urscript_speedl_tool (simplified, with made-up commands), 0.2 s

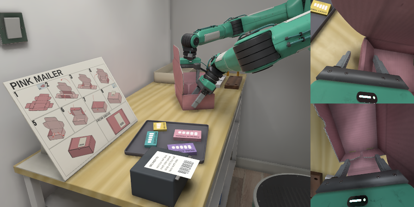R 169 326 1245, -2 100 2, -100 -2 -6, 80. L 158 368 1022, -58 81 -2, -5 -1 100, 72. Base. Camera 407, -1 34 94, 100 4 0

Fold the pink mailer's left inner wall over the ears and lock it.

right: speedl(in_tool([0.000, 0.000, 0.000, 0.00, 0.00, 0.00]), a=5)
right: rq_move(69)
left: speedl(in_tool([-0.007, -0.007, 0.006, 0.00, 0.00, 0.00]), a=5)
left: rq_move(89)
set_base([0.000, 0.000, 0.00])
